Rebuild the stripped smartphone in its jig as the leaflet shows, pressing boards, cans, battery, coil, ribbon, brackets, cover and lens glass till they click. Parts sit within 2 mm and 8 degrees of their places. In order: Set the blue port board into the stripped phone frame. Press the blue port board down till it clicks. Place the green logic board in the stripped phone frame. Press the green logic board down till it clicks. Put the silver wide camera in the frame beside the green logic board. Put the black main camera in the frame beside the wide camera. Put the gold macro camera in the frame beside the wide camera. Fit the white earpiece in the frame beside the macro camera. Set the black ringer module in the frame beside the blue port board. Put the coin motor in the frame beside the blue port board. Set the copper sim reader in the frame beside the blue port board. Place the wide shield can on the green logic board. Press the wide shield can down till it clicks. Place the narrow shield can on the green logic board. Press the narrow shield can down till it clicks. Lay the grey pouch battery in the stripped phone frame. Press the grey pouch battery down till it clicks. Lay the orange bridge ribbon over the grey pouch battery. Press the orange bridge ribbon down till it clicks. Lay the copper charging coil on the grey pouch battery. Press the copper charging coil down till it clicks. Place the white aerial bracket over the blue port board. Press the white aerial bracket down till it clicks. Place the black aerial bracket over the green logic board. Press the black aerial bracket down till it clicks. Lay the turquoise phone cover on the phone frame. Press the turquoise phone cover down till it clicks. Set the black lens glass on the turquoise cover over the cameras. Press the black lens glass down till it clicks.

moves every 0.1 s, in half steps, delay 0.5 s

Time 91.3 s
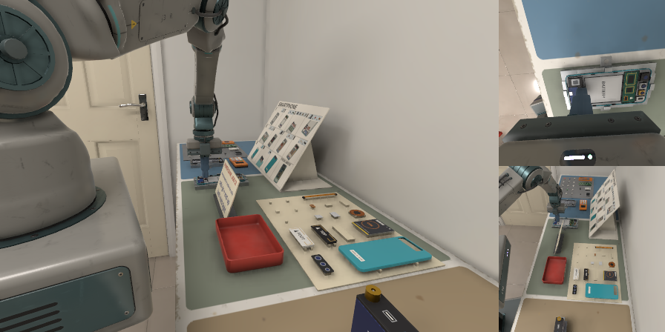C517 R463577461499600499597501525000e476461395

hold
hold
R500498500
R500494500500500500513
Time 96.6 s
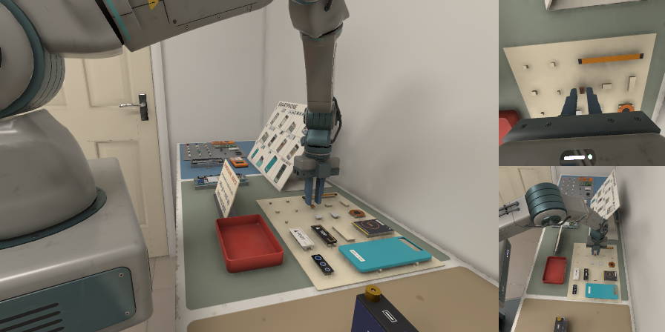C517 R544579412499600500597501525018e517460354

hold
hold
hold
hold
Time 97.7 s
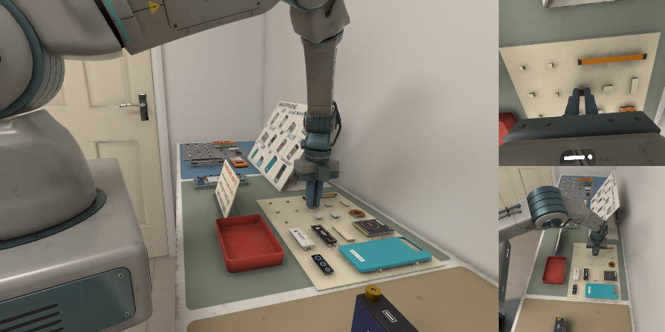C517 R544580412499600500597501525010e517460354

R418484573
R418484573
R418484575
R418484575e460506547
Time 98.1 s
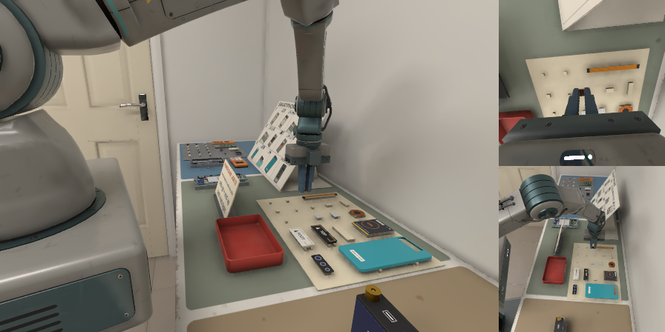C517 R537570419499600500597501525010e513454357

R414488572e460510547
R413490568502500499500e456506546
R406496557
R399502545
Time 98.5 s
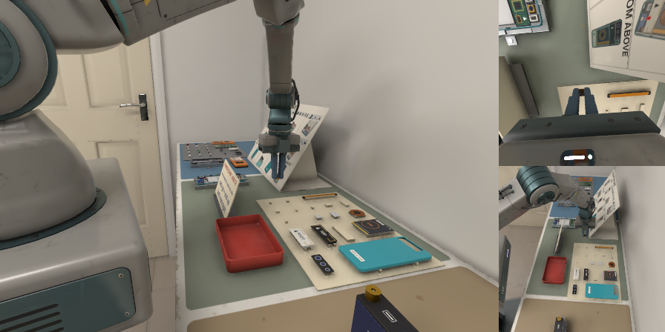C517 R517566437499600499597501525010e501453371

R395512530
R393520514
R393524506499500502500
R400524502
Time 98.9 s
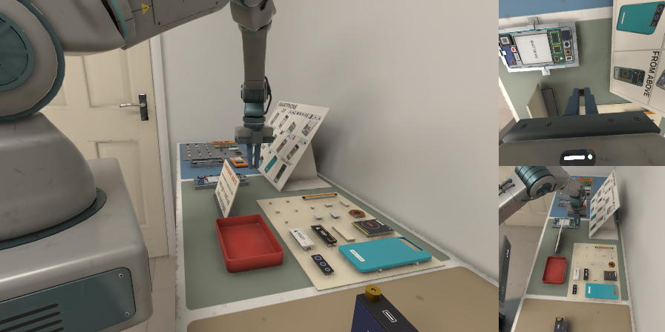C517 R499564451500600500597500525010e492454381

R432530500
R463534498
R488530499
R496520499
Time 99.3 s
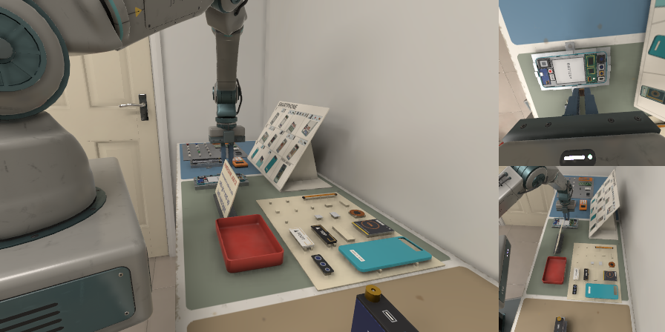C517 R477567457500600500597500525010e481454389

R500508500
hold
hold
hold
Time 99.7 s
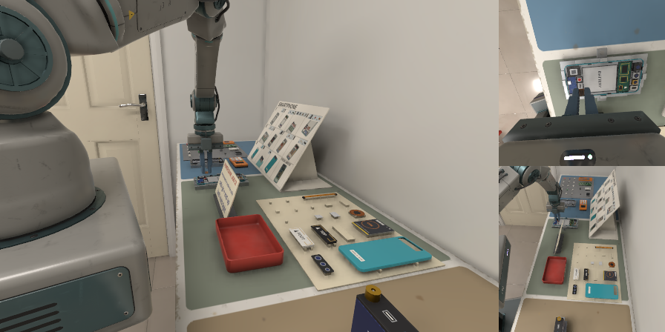C517 R464573457500600500597500525010e476457393

hold
hold
hold
hold
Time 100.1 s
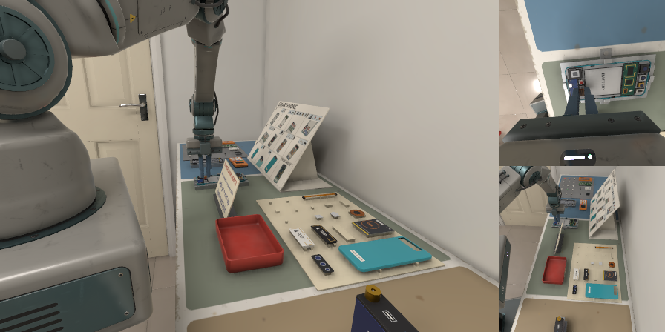C517 R464575457499600500597501525010e476457393

hold
R500506500
R500510500
R500512500
R500510500
R501508498
hold
R500502500
R500502500
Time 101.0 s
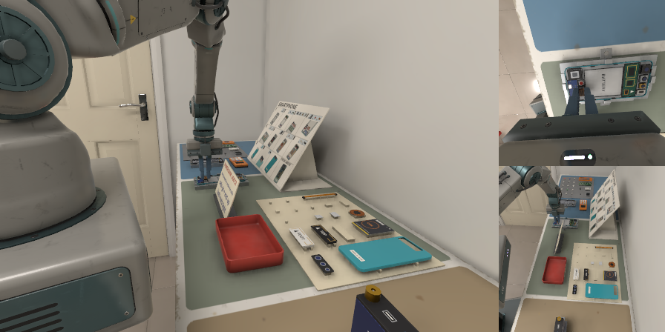C517 R464577457500600500597501525010e476458394

hold
R500502500
R500502500
R500504500
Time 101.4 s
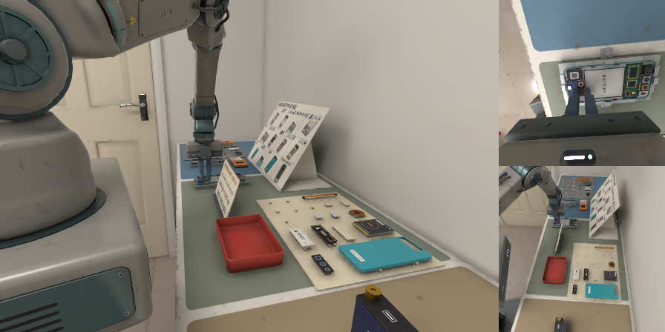C517 R464578457499600500597501525010e476459394

hold
hold
R500502500498500499503
hold
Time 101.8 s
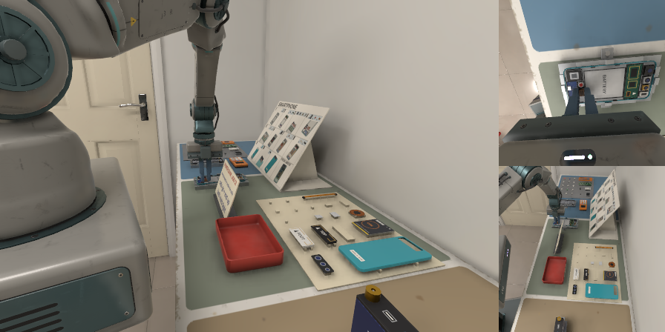C517 R464578457499600500597501525010e476459394

R500500500
R500496500
R500492500
R500488500
hold
R500496500
